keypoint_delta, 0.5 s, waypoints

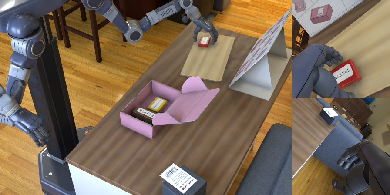R -424 1125 1024, 16 98 -7, 89 -17 -43, 29, tips 15 25 124, 21 69 125, 4 69 125, -13 70 122, -27 72 109. L 252 1293 1828, 0 100 0, -95 0 31, 78, tips 15 0 124, 21 -93 125, 4 -93 125, -13 -94 122, -28 -95 107. Base. Camera 1320, -3 68 74, 100 4 0

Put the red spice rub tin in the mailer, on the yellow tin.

R500500500504499498496501502t500500500i500500500m499499500l500500500 L500501500510500497489500504t500494500i500505500m500504500r500503500l500504501
